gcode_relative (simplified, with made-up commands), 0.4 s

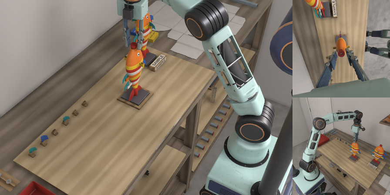R 554 -121 304, 0 0 -100, -99 -17 0, 36. Base. Camera -76 821 1121, 37 -61 -70, -85 -52 0

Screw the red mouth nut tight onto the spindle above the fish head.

G91 G1 X0.5 Y0.0 Z0.2 A-0.4 B-0.2 C45.4 S36.2
